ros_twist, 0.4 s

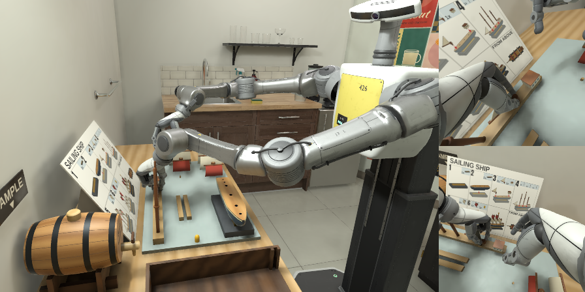R 760 -184 165, 2 41 -91, 100 -2 1, 33, tips 13 17 134, 17 85 135, 7 47 80, -11 43 72. L 798 -76 55, -15 -18 -97, -92 39 6, 4, tips 16 -35 134, 17 -63 136, 7 -48 73, -11 -44 64. Base. Camera 721 843 536, -15 -93 -34, -99 15 2

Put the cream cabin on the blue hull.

right_twist: {linear: {x: 0.000, y: 0.000, z: 0.000}, angular: {x: 0.00, y: 0.00, z: 0.00}}
right_gripper: {position: 0.033}
right_thumb: {thumb_x: 0.000, thumb_y: 0.000, thumb_z: 0.000}
right_index: {index_x: 0.000, index_y: 0.000, index_z: 0.000}
right_middle: {middle_x: 0.000, middle_y: 0.000, middle_z: 0.000}
right_ring: {ring_x: 0.000, ring_y: 0.000, ring_z: 0.000}
left_twist: {linear: {x: 0.002, y: -0.002, z: -0.010}, angular: {x: 0.05, y: 0.03, z: -0.01}}
left_gripper: {position: 0.000}
left_thumb: {thumb_x: 0.000, thumb_y: 0.009, thumb_z: 0.003}
left_index: {index_x: -0.002, index_y: -0.008, index_z: 0.003}
left_middle: {middle_x: 0.000, middle_y: 0.000, middle_z: 0.000}
left_ring: {ring_x: 0.000, ring_y: 0.000, ring_z: 0.004}
cmd_vel: {linear: {x: 0.000, y: 0.000}, angular: {z: 0.000}}
